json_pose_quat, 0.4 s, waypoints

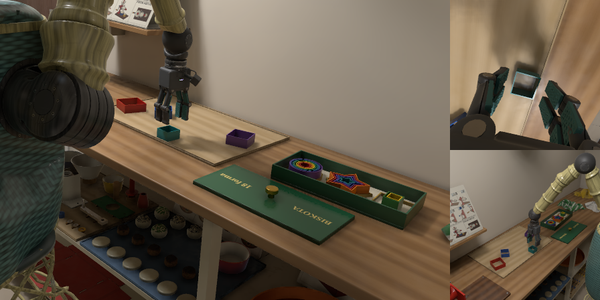R 609 -100 83, 0 1 -100, -96 27 0, 64. Base. Camera -545 -835 533, 84 40 -37, 46 -88 9
{"arm": {"position": [0.609, -0.100, 0.083], "rotation": [0.004, -0.603, 0.798, 0.004], "gripper": 0.064}, "base": [0.000, 0.000, 0.000]}

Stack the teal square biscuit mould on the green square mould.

{"arm": {"position": [0.610, -0.088, 0.077], "rotation": [0.006, -0.603, 0.798, 0.007]}}
